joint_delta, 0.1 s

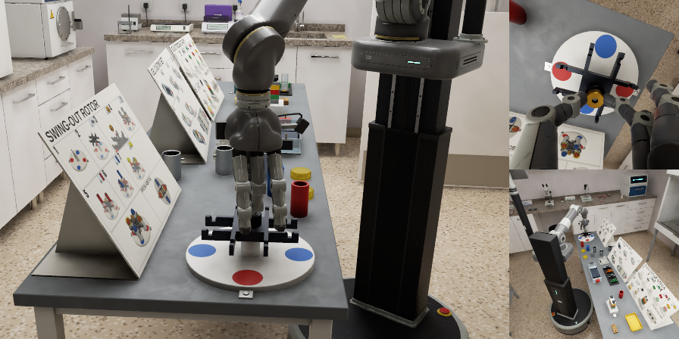R joints 3 68 15 53 -36 71 -57, 787 56 119, 0 0 -100, 66 75 0, 24, tips 0 -23 175, 30 95 176, 0 24 177, -30 98 175. Torso joints 914. Base. Camera 1546 628 519, -75 -56 -34, -60 80 2

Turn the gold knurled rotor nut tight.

R480499458492540502707485t500530486i500499500m500455476r500497501 B500500500
